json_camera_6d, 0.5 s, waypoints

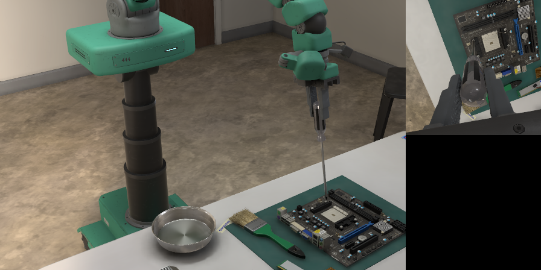R 278 -54 1373, 16 94 32, 49 20 -85, 27. Camera 846, -4 -88 -46
{"arm": {"position": [0.278, -0.054, 1.373], "rotation": [0.855, -0.288, 0.430, 0.494, 0.204, -0.845], "gripper": 0.027}}

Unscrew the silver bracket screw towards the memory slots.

{"arm": {"position": [0.277, -0.047, 1.374], "rotation": [0.856, -0.289, 0.429, 0.493, 0.204, -0.846], "gripper": 0.000}}
